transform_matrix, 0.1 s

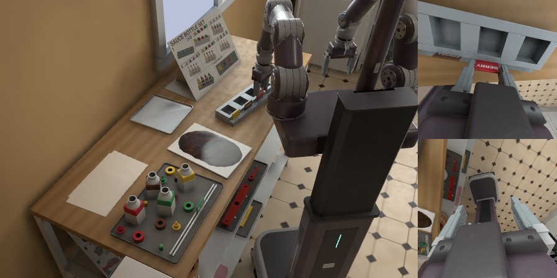R 335 -101 262, 0 0 -100, 0 -100 0, 94. L 490 159 75, 0 0 -100, 66 -75 0, 51. Base. Camera -969 575 1165, 73 -9 -68, -12 -99 0
right matrix: 1.000 0.000 -0.002 0.335 0.000 -1.000 -0.001 -0.101 -0.002 0.001 -1.000 0.262; gripper: 0.094
left matrix: 0.750 0.662 0.001 0.490 0.662 -0.750 0.004 0.159 0.003 -0.002 -1.000 0.075; gripper: 0.051
base: 0.000 0.000 0.000

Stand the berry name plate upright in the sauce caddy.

right matrix: 1.000 0.000 -0.001 0.335 0.000 -1.000 -0.002 -0.101 -0.001 0.002 -1.000 0.262
left matrix: 0.750 0.662 0.004 0.492 0.662 -0.750 0.004 0.160 0.005 -0.001 -1.000 0.065; gripper: 0.041
